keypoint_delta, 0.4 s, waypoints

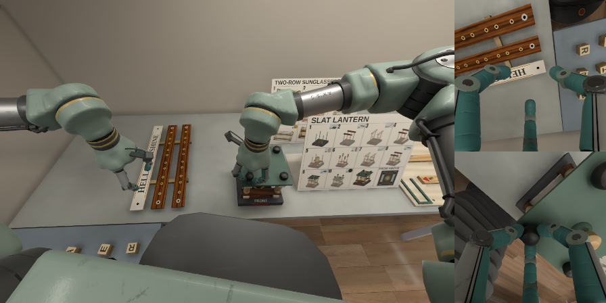R 71 452 272, 0 100 0, 95 0 31, 21, tips 0 -19 147, 17 10 146, -15 9 146. L -275 430 259, 0 100 0, 32 0 -95, 62, tips 0 39 147, 34 -19 147, -34 -19 146. Base. Head 8 50. Camera 1428, 0 77 63, 100 0 0

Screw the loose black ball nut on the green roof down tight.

R500499501519501529481501468t500513494i486492493m513491492 L500500500499500505502500496t500500500i500500500m500500501
